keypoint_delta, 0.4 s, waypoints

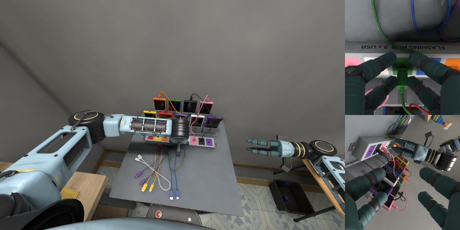R 351 470 237, -96 21 21, -29 -78 -55, 41, tips 19 -29 131, 19 29 131, -19 29 131, -19 -29 131. L 37 557 316, 4 94 33, -99 0 12, 14, tips 19 15 131, 19 -15 131, -19 -13 133, -19 13 133. Base. Camera 620, 0 75 67, 100 0 0

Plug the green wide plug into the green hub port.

R499500500499496497502503502t500500500i500500500m500500500r500499500 L500509501505499499496499500i500500500m500518493r500481492
